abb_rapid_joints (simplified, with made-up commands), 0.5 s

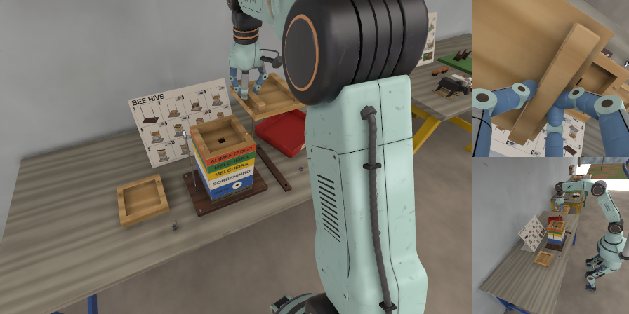R joints 18 21 70 -1 81 -100, 511 -172 1162, 0 -6 -100, 13 99 -6, 13, tips 0 -23 147, 6 9 141, -5 9 141. Torso joints 272. Base. Camera 40 167 1521, 57 -37 -74, -54 -84 0
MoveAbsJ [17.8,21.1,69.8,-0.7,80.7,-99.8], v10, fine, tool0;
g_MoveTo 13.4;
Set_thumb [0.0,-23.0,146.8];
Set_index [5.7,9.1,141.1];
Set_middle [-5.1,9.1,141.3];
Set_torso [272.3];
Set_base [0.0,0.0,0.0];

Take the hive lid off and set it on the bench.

MoveAbsJ [30.9,25.1,74.9,0.6,71.4,-113.0], v300, fine, tool0;
g_MoveTo 0.0;
Set_thumb [0.0,7.9,129.1];
Set_index [-13.1,-7.2,124.3];
Set_middle [13.5,-8.2,123.6];
Set_base [0.1,0.0,0.0];
